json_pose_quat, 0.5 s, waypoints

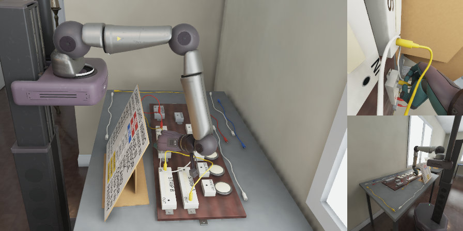R 371 21 859, -3 86 -51, -100 1 7, 0, tips 17 36 106, 18 56 109, 6 46 63, -10 43 56, -22 42 51. Base. Camera 259 -981 1510, 12 88 -46, 99 -11 6
{"arm": {"position": [0.371, 0.021, 0.859], "rotation": [0.330, -0.599, 0.628, 0.372], "gripper": 0.000, "thumb": [0.017, 0.036, 0.106], "index": [0.018, 0.056, 0.109], "middle": [0.006, 0.046, 0.063], "ring": [-0.010, 0.043, 0.056], "little": [-0.022, 0.042, 0.051]}, "base": [0.000, 0.000, 0.000]}

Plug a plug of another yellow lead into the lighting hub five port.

{"arm": {"position": [0.372, 0.019, 0.848], "thumb": [0.021, 0.058, 0.091], "index": [0.024, 0.035, 0.092], "middle": [0.006, 0.044, 0.065]}}
